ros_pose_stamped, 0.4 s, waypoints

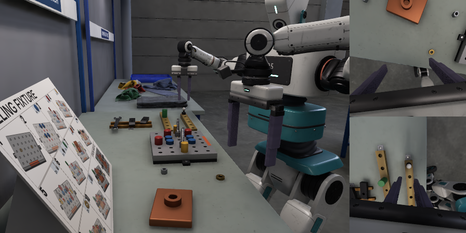R 245 -476 120, 0 1 -100, -86 51 0, 36. L 451 271 129, 0 0 -100, 0 -100 0, 128. Base. Camera 895 758 372, -42 -87 -25, -90 43 2
right_pose: {position: {x: 0.2449, y: -0.4759, z: 0.1197}, orientation: {x: -0.493, y: 0.870, z: 0.004, w: 0.003}}
right_gripper: {position: 0.0362}
left_pose: {position: {x: 0.4511, y: 0.2714, z: 0.1288}, orientation: {x: 1.000, y: 0.000, z: 0.000, w: 0.001}}
left_gripper: {position: 0.1280}
base: {forward: 0.0000, left: 0.0000, turn_left: 0.000}

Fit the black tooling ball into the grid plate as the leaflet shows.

right_pose: {position: {x: 0.2263, y: -0.5081, z: 0.0719}, orientation: {x: -0.584, y: 0.812, z: 0.000, w: 0.000}}
left_pose: {position: {x: 0.4511, y: 0.2715, z: 0.1286}, orientation: {x: 1.000, y: 0.000, z: 0.000, w: 0.000}}
base: {forward: -0.0002, left: 0.0000, turn_left: 0.000}
